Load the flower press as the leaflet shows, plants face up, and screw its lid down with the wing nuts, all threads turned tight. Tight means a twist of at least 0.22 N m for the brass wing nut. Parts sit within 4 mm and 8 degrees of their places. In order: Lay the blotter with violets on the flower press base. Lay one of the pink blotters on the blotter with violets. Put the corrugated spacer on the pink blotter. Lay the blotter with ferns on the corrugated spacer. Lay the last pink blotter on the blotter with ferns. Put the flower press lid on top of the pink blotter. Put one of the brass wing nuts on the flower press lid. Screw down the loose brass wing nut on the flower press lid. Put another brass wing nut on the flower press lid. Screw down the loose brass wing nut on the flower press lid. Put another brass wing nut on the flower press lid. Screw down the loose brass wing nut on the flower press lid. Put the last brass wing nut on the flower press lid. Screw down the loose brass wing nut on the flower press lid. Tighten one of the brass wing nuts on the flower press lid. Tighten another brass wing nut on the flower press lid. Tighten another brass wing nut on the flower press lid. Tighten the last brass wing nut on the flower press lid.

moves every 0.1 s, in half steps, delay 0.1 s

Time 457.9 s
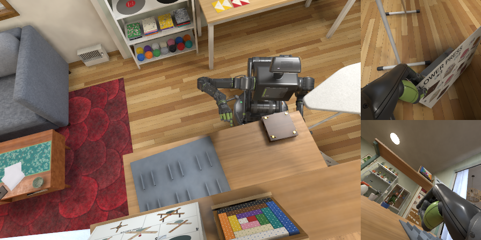C565 R534806377514534407505406466000t521544580i517548625m506544574r490540567l478538560e495854485 L704992405482581444418456463000t518464624i522449626m505453623r488455621l473451610e704932495

L498500508
hold
hold
hold
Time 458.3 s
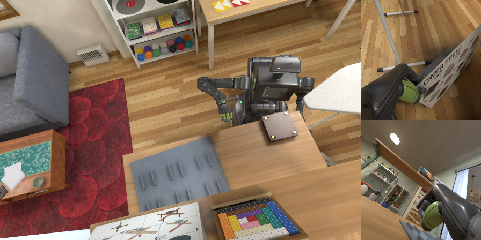C565 R534806377514534407505406466000t521544580i517548625m506544574r490540567l478538560e495854485 L704992406481581444417456465000t517464624i521449626m505453624r488456621l473451610e705931497

L498500496500498500500
L494500494500494500500
L490500494500490500500
L486498492500488500500t497483493
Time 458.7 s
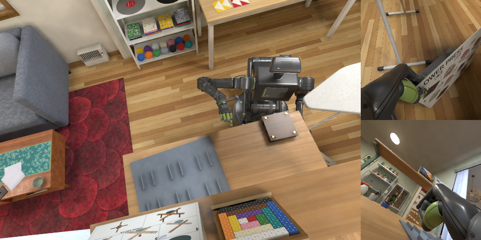C565 R534806377514534407505406466000t521544580i517548625m506544574r490540567l478538560e495854485 L703992406483581444418457463000t517464624i521449626m505453624r488456621l473451610e704932497

L483500490499486502500
L481500489499484502500
L481500489500484500500
L484500491500486500500e476510482
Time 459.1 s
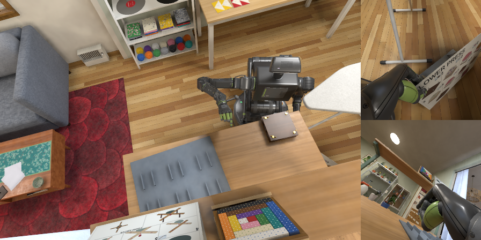C565 R534806377514534407505406466000t521544580i517548625m506544574r490540567l478538560e495854485 L699992404489581442423456454000t516464624i521449626m505453624r488456621l473451610e697934494

L488502493500488500500e484506484
L491504495500490500500
L494506494500494500500
L495510497
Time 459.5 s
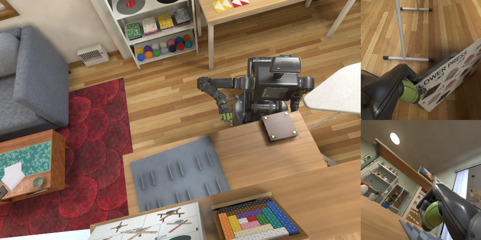C565 R534806377514534407505406466000t521544580i517548625m506544574r490540567l478538560e495854485 L697993402494581441427456447000t516464624i521449626m505452624r488456621l473451610e693936491

L497514498t497484494
L498514499500498500500t498488496i499510496
L501510498t499496499i500503499m500501500
L501508498t500501500i500498500m500499500r500499500l500499500
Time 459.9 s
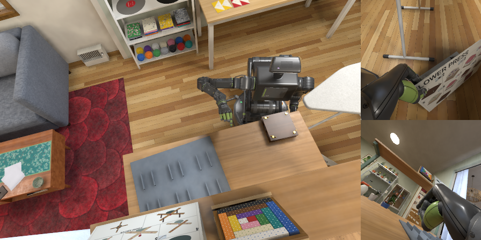C565 R534806377514534407505406466000t521544580i517548625m506544574r490540567l478538560e495854485 L696995402495580441428456446000t516464624i521450625m505452624r488456621l473451610e691936490

Lt500503500i500495501m500496500r500497500l500496500
Lt500504499i500494500m500494500r500494500l499495500
Lt499516500i500479500m500483501r498474503l498478501
L500500500t499523500m500480501r499471502l499478501
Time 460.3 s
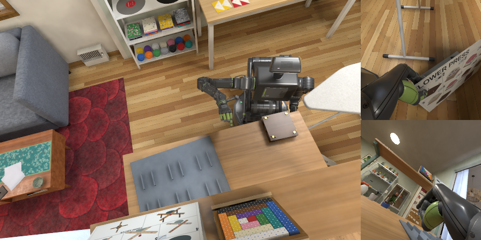C565 R534807377514534407505406466000t521544580i517548625m506544574r490540567l478538560e495854485 L696996402495581441428456446013t516471624i521441626m505445624r487446622l471443610e691936490

Lt499514501i500483500r500479500l501482500
Lt500503500m500488500
Lr501497499l501494499
Lt500497500
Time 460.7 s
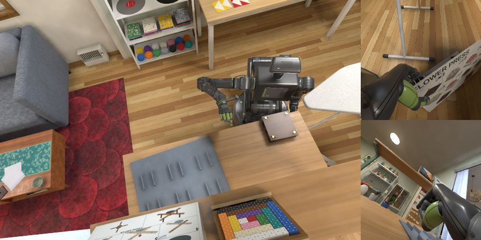C565 R534806377514534407505406466000t521544580i517548625m506544574r490540567l478538560e495854485 L696996402495581441428456446043t515484624i521425626m505427625r487426622l472425610e691936490

hold
hold
hold
L510496494503494502500
L522490490505486503500
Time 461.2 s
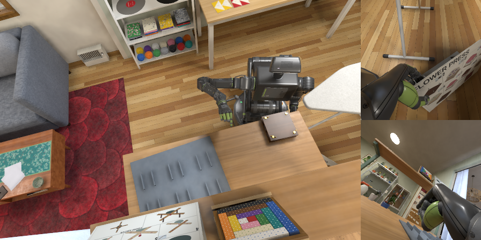C565 R534806377514534407505406466000t521544580i517548625m506544574r490540567l478538560e495854485 L696996402495581441428456446043t515483624i521425626m505425625r488424622l472422610e691936490

L530484485509480505500
L536484481510478506500
L545484473511480509500e511508449
L554488466511486509500e524506442
